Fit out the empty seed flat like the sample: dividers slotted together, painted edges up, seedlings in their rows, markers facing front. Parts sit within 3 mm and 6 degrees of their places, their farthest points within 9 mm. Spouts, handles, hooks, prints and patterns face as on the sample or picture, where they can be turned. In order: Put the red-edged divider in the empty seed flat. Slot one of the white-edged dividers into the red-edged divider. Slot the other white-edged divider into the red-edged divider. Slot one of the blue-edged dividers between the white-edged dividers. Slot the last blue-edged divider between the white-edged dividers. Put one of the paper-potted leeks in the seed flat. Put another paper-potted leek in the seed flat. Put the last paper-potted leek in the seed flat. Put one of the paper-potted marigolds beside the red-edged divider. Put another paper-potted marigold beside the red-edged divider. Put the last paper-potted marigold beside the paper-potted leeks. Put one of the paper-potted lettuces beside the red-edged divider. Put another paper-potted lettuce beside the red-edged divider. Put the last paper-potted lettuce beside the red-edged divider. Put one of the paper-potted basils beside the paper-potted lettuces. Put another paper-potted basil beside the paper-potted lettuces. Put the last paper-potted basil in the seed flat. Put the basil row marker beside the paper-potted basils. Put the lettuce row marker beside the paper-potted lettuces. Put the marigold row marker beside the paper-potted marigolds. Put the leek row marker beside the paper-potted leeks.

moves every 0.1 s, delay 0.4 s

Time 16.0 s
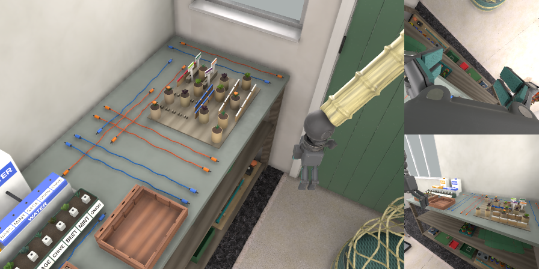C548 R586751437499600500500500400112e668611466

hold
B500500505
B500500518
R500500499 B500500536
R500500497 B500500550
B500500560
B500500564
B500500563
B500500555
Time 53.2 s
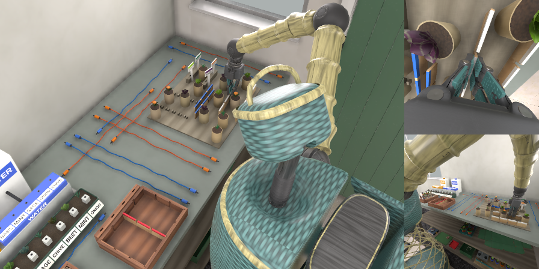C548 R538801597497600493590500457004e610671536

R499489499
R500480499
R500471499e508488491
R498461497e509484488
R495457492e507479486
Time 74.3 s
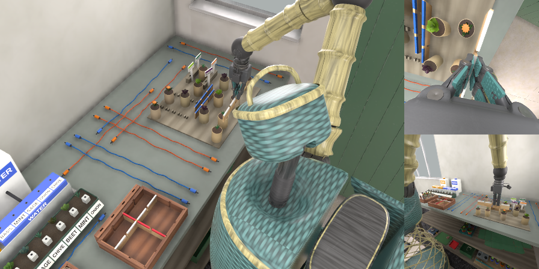C548 R538772554500600500590500455004e605628504

R472499452e470486486
R472500452499501501500e468487486
R471500452
R471500452
R471500452
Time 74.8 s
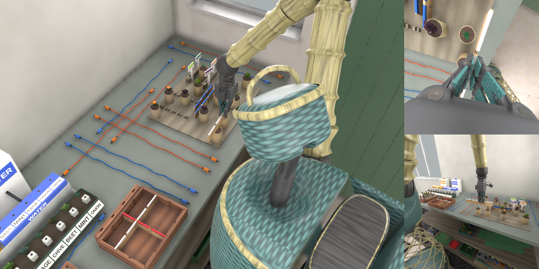C548 R523772527501600501589500455004e588618496

R472499453
R472500453499501501500
R471500452
R471500452
R471499452
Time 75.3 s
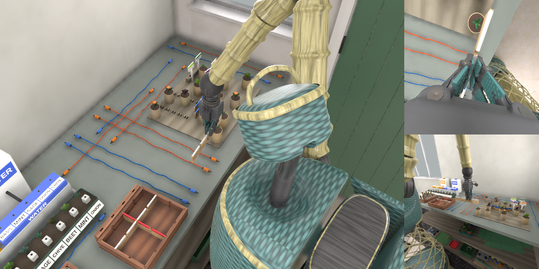C548 R508772501501600501589500454004e568611484

R471499453499501500500
R470500453
R470500452
R471500452
R471500452
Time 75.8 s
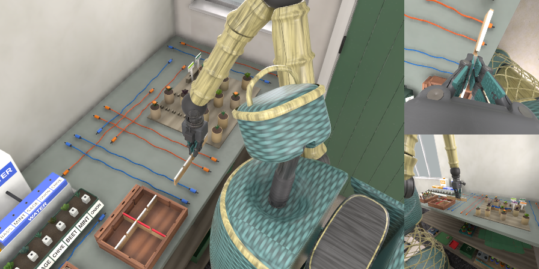C548 R493772474501600501588500452004e548607469

R470500453499501501500
R470500453
R470502452
R471505453
R472509457498501501500
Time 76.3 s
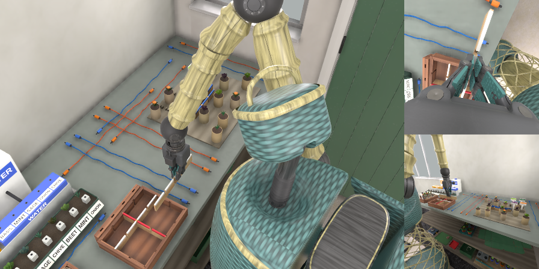C548 R478772448501600501588500452004e532607452

R477514463
R483519473
R488519483
R494514491
R498508497
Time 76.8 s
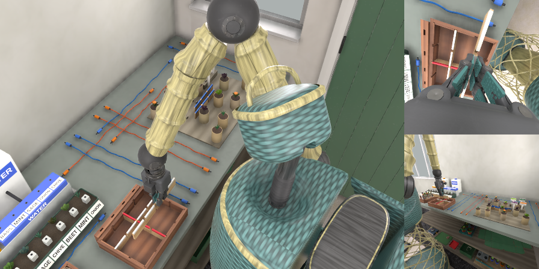C548 R466775425501600501587500451004e520610439

hold
R500501500
hold
hold
hold
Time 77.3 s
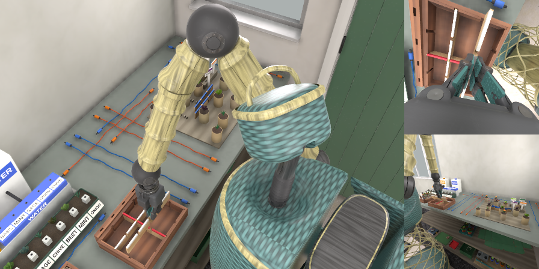C548 R462783419500600500587500451004e508616433

hold
hold
R500501500
hold
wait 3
Re500501509
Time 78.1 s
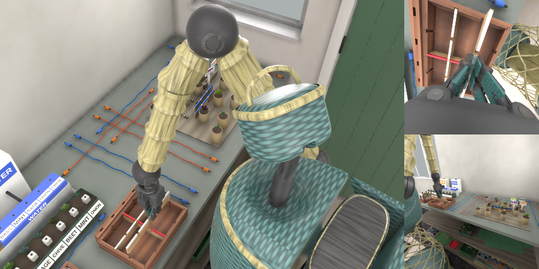C548 R462783419500600500587500451004e508616433

Re500503519
Re500504524
Re501505526
Re500506528
Re500507529
Re500509530
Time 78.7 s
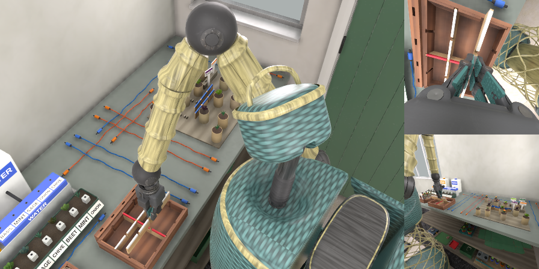C548 R462783419500600500587500451004e508617440

R500501500e499509528
R500504500e497509519
R499508500e493507507
R499512500e489507497
R500514500e488506492
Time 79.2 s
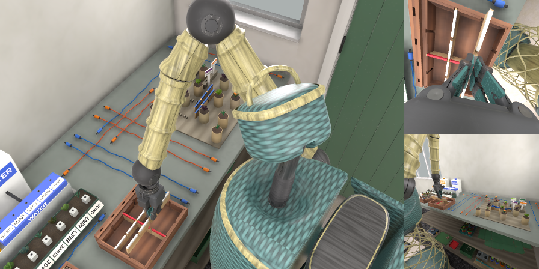C548 R462783419500600500587500451004e508621455

R500511500e491504493
R500506500e494502495
R500503500e497501497
Re499500499
hold
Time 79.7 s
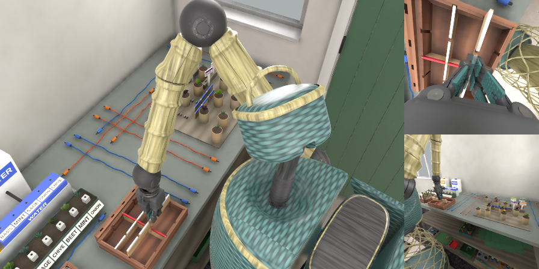C548 R462790419500600500587500451004e502625455

hold
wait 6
R500501499
R500502499
R500504499
R500505500
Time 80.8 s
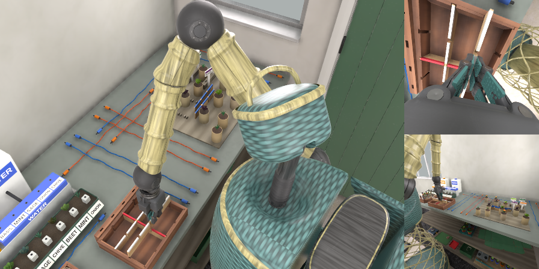C548 R462790419500600500587500451004e501625454

R500505500
R500505500
R500506500
R500506500
R500499500
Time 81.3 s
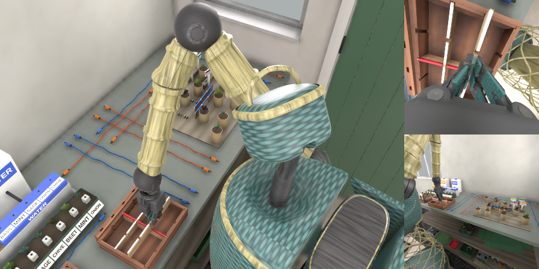C548 R462792419500600500587500451004e500626453

hold
hold
hold
hold
hold
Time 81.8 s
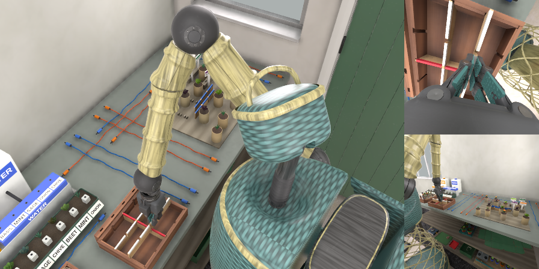C548 R462793419500600500587500451004e499626452

R500500500
R500502500
R500504500
R500505500
R500506500
R500507499500499500500
R500507499
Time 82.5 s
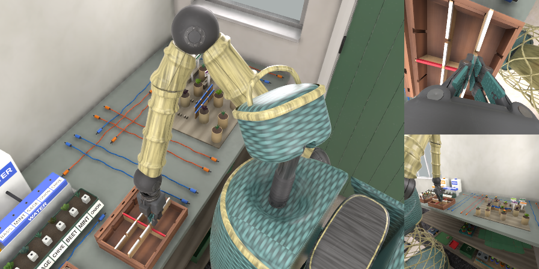C548 R462794419500600500587500451004e498627451

R500507499
R500507499
R500507500
R500507500
R500507499
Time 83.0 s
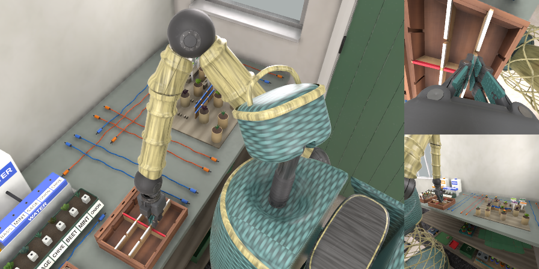C548 R462797419500600500587500451004e496628449

R500507499
R500507500
R500507500
hold
hold
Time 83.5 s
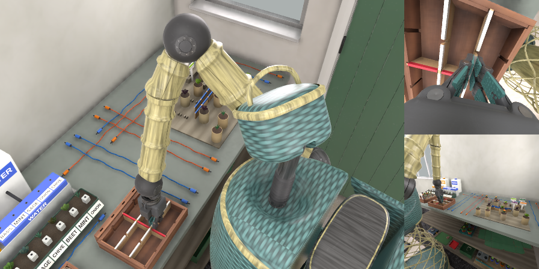C548 R462800419500600500587500451004e493630447

R500500500
hold
hold
hold
R500500500500500500518
hold
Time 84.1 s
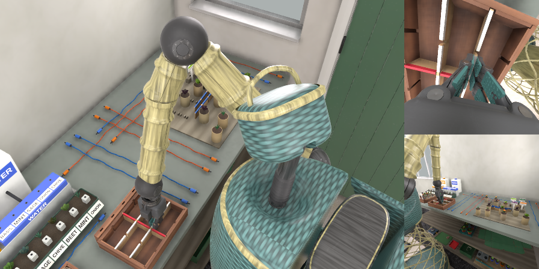C548 R462801419500600500587500451004e492631446

hold
hold
hold
hold
hold
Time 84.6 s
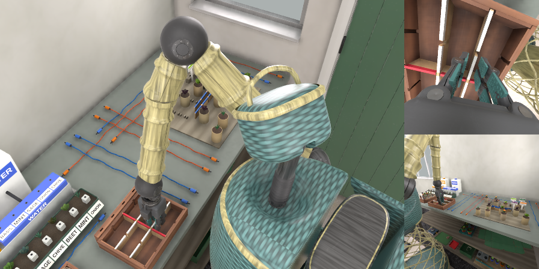C548 R462801419500600500587500451024e492631446

R500498499
R500495499
R500490500
R500483500
R501475504
R502468508
R505465518
R509467530500500500500
